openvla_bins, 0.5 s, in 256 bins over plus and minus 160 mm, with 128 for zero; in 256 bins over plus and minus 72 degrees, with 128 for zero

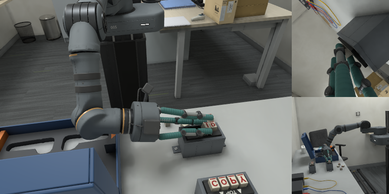R 159 71 546, 98 5 19, -15 83 53, 26. Camera 490, -5 -79 -61

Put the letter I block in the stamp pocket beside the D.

128 128 128 128 128 128 76
